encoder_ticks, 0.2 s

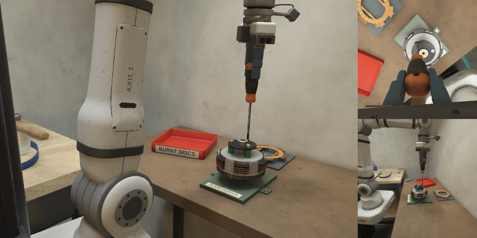R joints -5 2 93 1 86 33, 477 37 296, -2 1 -100, -48 -88 0, 31. Torso joints 392. Camera -158 -445 384, 61 75 -26, 78 -63 2
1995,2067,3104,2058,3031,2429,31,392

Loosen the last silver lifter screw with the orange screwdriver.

1995,2065,3105,2062,3025,2799,0,392
